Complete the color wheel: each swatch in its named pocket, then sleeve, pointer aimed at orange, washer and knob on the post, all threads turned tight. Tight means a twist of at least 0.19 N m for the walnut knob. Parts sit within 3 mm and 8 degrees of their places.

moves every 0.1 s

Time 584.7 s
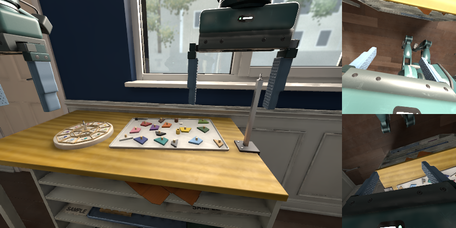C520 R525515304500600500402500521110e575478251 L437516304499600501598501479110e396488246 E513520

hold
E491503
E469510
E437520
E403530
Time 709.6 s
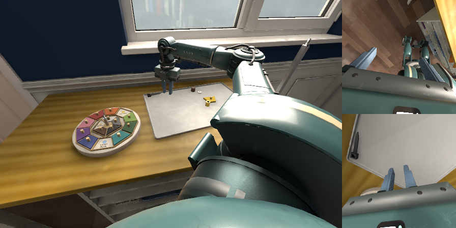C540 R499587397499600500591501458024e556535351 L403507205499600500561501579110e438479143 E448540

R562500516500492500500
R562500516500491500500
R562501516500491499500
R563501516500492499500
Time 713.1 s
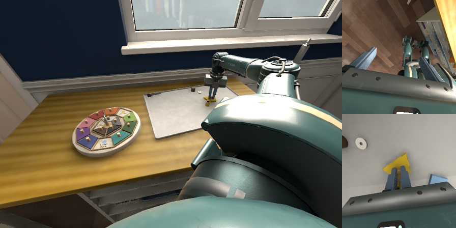C540 R559604412500600500598500480010e577540340 L403507205499600500561501579110e438479143 E448540

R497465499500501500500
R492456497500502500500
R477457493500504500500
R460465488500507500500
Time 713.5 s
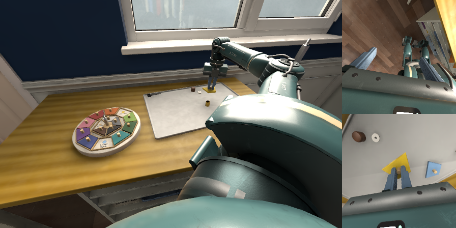C540 R553587410500600501597501476011e578539339 L403507205499600500561501579110e438479143 E448540

R446480484499508499500
R441492482499509500500
R438499481499509500500
R439501481500510501500
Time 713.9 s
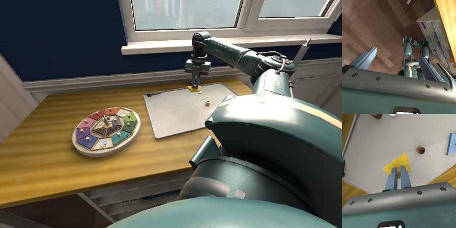C540 R529584403501600500593499464010e573538342 L403507205499600500561501579110e438479143 E448540

R438501481500510501500
R438500482499510500500e473495514
R439500482499510500500e469493514
R438500481500510500500e466492514
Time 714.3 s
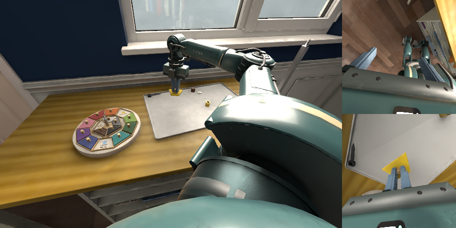C540 R503585395501600500587499451010e563537348 L403508205499600500561501579110e438479143 E448540

R438500481500510501500
R438499482500509501500
R439500482500509500500
R439500482500510500500
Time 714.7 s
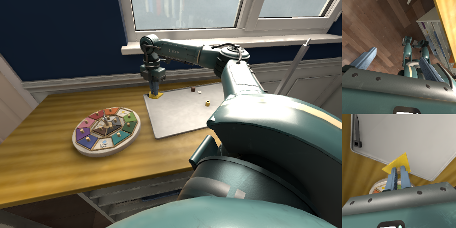C540 R477584388501600500580500440010e546534353 L403507205499600500561501579110e438479143 E448540

R438500482500510500500
R439500482500509501500
R439503481500508501500
R441507482500508500500
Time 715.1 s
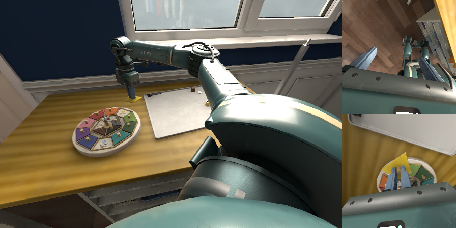C540 R452585380500600500571500430010e525534354 L403507205499600500561501579110e438479143 E448540

R453518486500505500500
R467528491
R484529496
R495521499
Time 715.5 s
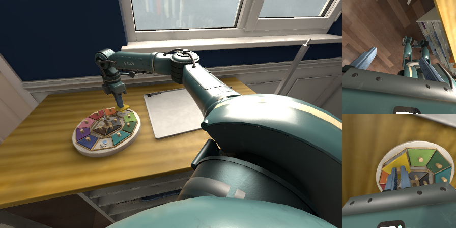C540 R440595376500600500569500428010e511537352 L403507205499600500561501579110e438479143 E448540

R501511500
hold
R500500500500501500500
R500499500
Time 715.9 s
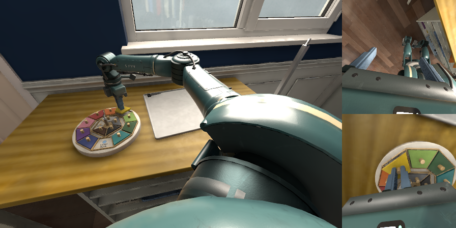C540 R440597376500600500568500427010e511539352 L403507205499600500561501579110e438479143 E448540

R500499500500500500500
R500500500
R500505500
R500509500
R500513500500501500500
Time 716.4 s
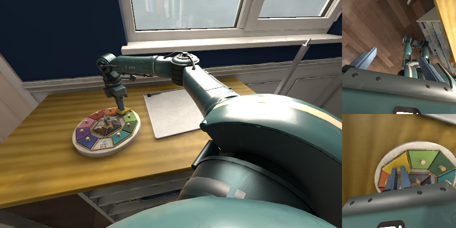C540 R440598376500600500569500427010e511539352 L403507205499600500561501579110e438479143 E448540

R500512500
R500508500
hold
hold
R500501500
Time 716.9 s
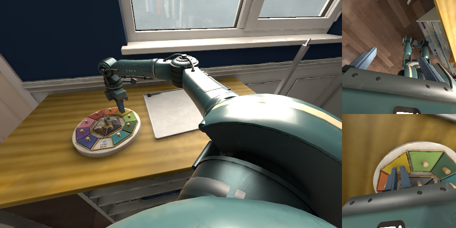C540 R440602377500600500568500427010e511541352 L403507205499600500561501579110e438479143 E448540

R500502500
hold
hold
R500502500500500500515
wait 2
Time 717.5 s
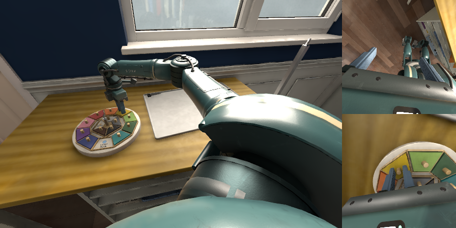C540 R440602376500600500568500427024e511541352 L403507205499600500561501579110e438479143 E448540

hold
R500500500
hold
R500495500
R500486500e502491501
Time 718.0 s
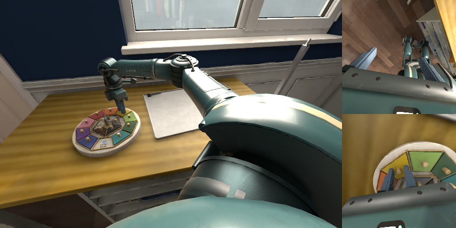C540 R440601376500600500568500427025e511541352 L403507205499600500561501579110e438479143 E448540

R508476500e510485502
R522469501
R540470503
R554478505
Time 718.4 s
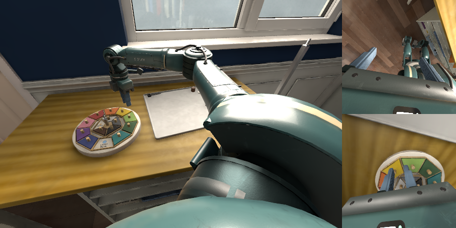C540 R452589377500600501568500427025e520535354 L403507205499600500561501579110e438479143 E448540

R562489505
R565495505
R566498505
R566500505
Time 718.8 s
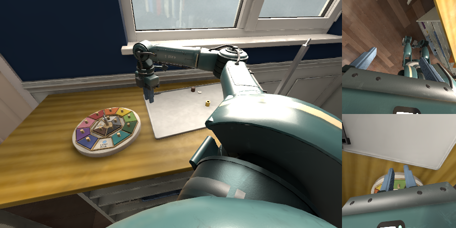C540 R475587379500600501568501427025e546535353 L403507205499600500561501579110e438479143 E448540

R565500505
R566500505
R565500505
R564501505
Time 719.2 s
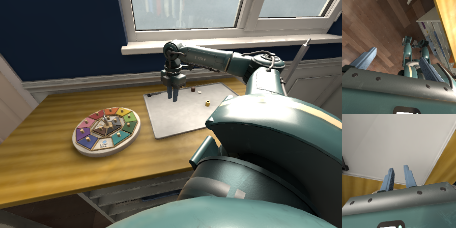C540 R506587381500600500568500427025e568538346 L403507205499600500561501579110e438479143 E448540

R564501505
R565500505
R565500505e534508469
R565500505e531508470
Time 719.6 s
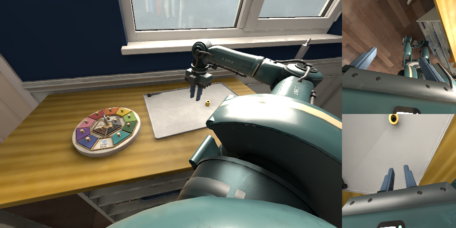C540 R533587383500600500568500427025e585540334 L403507205499600500561501579110e438479143 E448540

R565500505e526510471
R565500505e522508473
R565501505
R565502505
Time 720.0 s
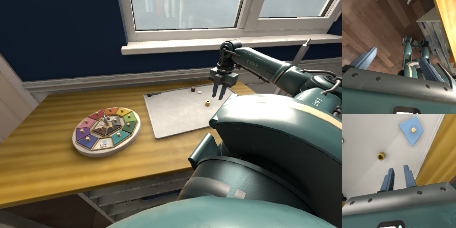C540 R560587385500600500568500427025e595544322 L403507205499600500561501579110e438479143 E448540

R561504505
R555508504
R540512503
R523514502e503504494
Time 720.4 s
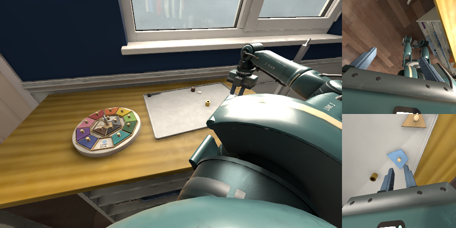C540 R580591387500600500568500427025e599544315 L403507205499600500561501579110e438479143 E448540

R508512501
hold
R500502500
R500500500
hold
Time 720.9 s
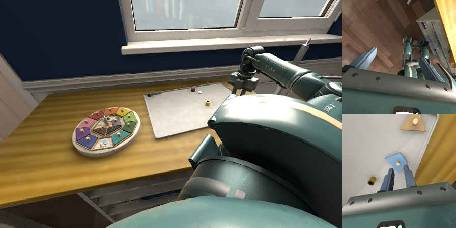C540 R581593387500600500568500427025e599545315 L403507205499600500561501579110e438479143 E448540

R499504501
R498512501
R498520501
R499526501
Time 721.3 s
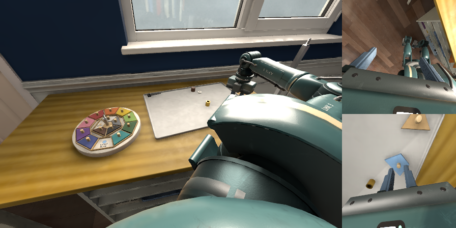C540 R581598387500600500568500427025e599545315 L403507205499600500561501579110e438479143 E448540

R499525501
R500518500e500504499
R500510500e500506498
R500504500e500503499
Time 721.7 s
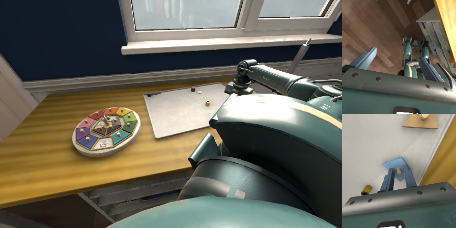C540 R581606387500600500568500427025e599547315 L403507205499600500561501579110e438479143 E448540

hold
hold
hold
R500500500500500500475
hold
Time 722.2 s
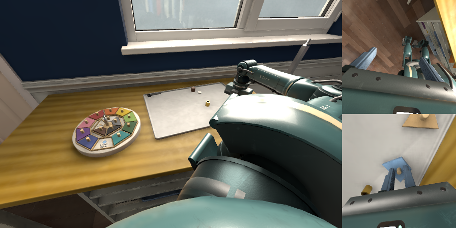C540 R581606387500600500568500427018e599546315 L403507205499600500561501579110e438479143 E448540

hold
hold
hold
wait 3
R500491500
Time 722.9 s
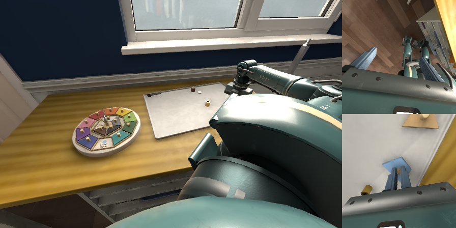C540 R581606387500600500568500427010e599546315 L403507205499600500561501579110e438479143 E448540

R498480499500499500500
R488468495500498500500
R475463490500495500500
R458468484500487500500e500499500
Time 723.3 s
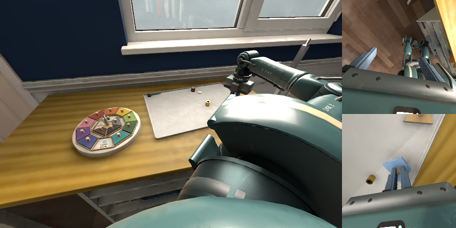C540 R576595386500600500570500429010e599545315 L403507205499600500561501579110e438479143 E448540

R446479478500479500500e497502505
R439490476500474500500e496501507
R437496476499471501500e492497514
R437500476499470501500e489497518
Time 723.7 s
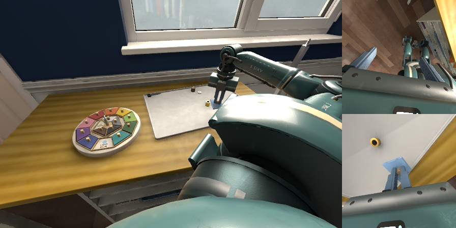C540 R552589376500600501590500457010e598544318 L403507205499600500561501579110e438479143 E448540

R436501475500469500500e486496522
R436500475500470500500e480495527
R438501476499470500500e477494530
R438500476499470501500e471493532
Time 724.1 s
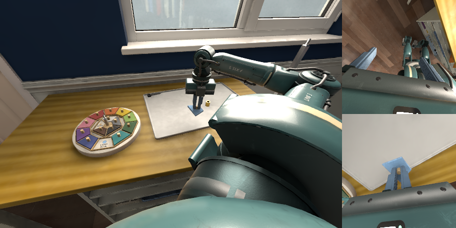C540 R526589366501600501600499500010e590542328 L403507205499600500561501579110e438479143 E448540

R438501475500470501500
R437499475500470501500
R437500475500470500500
R437500476500470500500
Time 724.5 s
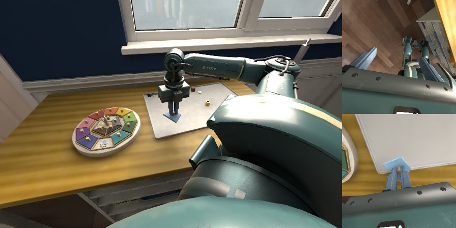C540 R500589356500600500591499542010e573539343 L403507205499600500561501579110e438479143 E448540

R439500476500471500500
R439500476500471500500e442489523
R437500476500470501500e438490519
R437499476500470501500e436492513
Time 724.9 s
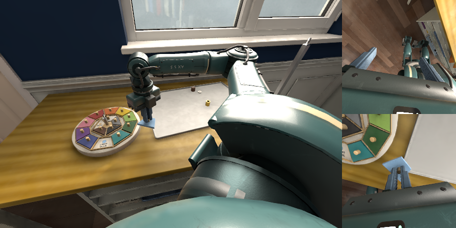C540 R474589346501600501565499576010e548535353 L403507205499600500561501579110e438479143 E448540

R437500475499470501500e433494507
R437502476500473500500
R438503476500477500500
R445508478500485501500
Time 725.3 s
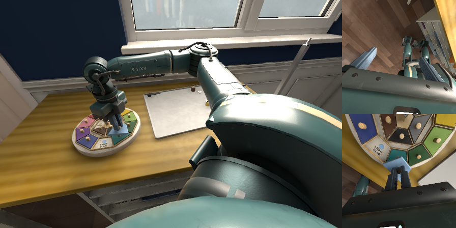C540 R448589335501600500531500595010e520533354 L403507205499600500561501579110e438479143 E448540

R454512482500493501500
R471516490
R487516496
R497511499
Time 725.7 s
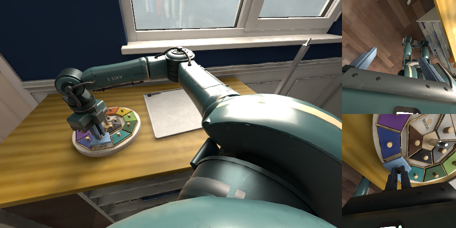C540 R435595330500600500525500597010e507535350 L403507205499600500561501579110e438479143 E448540

hold
hold
hold
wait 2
R501504501500499500500
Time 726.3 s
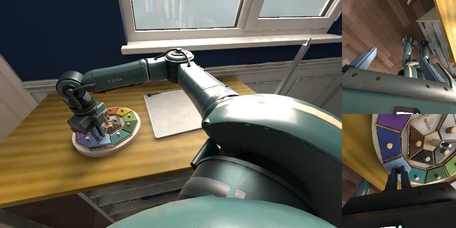C540 R435596330500600500525500597010e506536350 L403507205499600500561501579110e438479143 E448540

R502509502
R502513501
R500512500
R500508500
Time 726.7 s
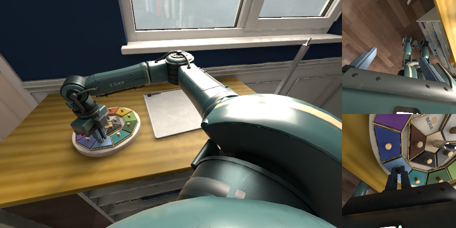C540 R435600330500600500524500597010e507538351 L403507205499600500561501579110e438479143 E448540

R501504501
hold
hold
R500500500
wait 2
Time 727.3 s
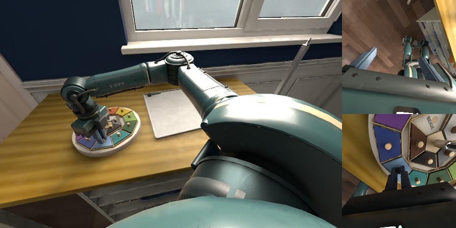C540 R435600330500600500524500597010e507538351 L403507205499600500561501579110e438479143 E448540

hold
R500500501500500500515
hold
hold
hold
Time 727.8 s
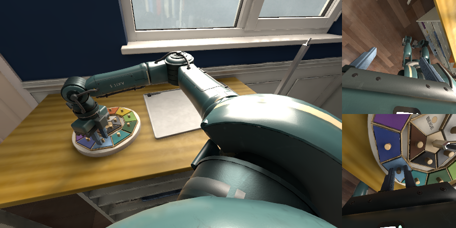C540 R435600330500600500524500597023e507538351 L403507205499600500561501579110e438479143 E448540

hold
hold
R500497500
R501490500
R506481502
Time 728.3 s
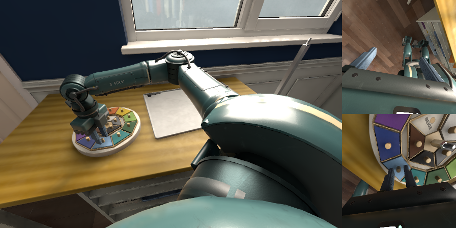C540 R435598331500600500524500597025e507537351 L403507205499600500561501579110e438479143 E448540

R520472507
R535471512
R550478518
R559488521
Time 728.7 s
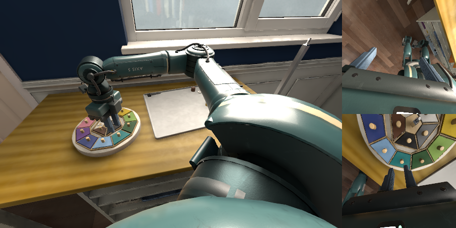C540 R451588336499600500524500597025e521533354 L403507205499600500561501579110e438479143 E448540

R562495522
R562498521
R562500522
R563501523
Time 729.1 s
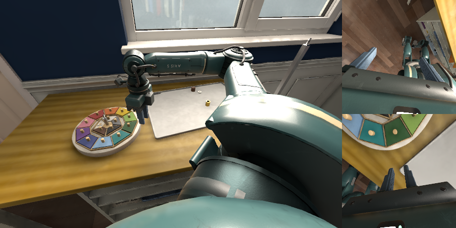C540 R477587346499600500525500597025e549535353 L403507205499600500561501579110e438479143 E448540

R561501522
R563500522
R563500522
R562500522
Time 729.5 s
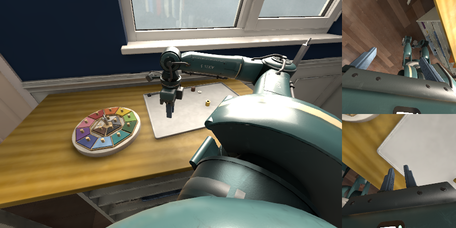C540 R500587354499600500524500597025e574539342 L403507205499600500561501579110e438479143 E448540

R562501522e545509463
R561500522e539511463
R562500522e532511465
R563500522e527508466
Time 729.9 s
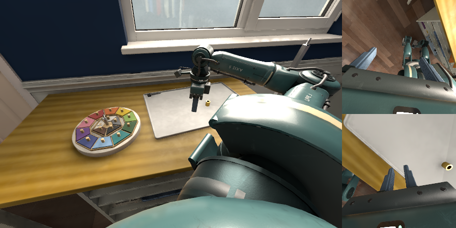C540 R529587364500600500525500597025e591543327 L403507205499600500561501579110e438479143 E448540

R562501522e522506469
R562500522e519505471
R562500522e514503477
R561500522e510503482
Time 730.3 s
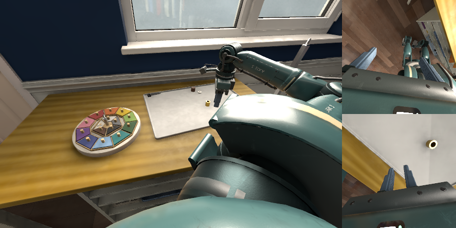C540 R552587372499600500525501597025e599545315 L403507205499600500561501579110e438479143 E448540

R562500523e507503486
R562500523
R563500523
R562500523
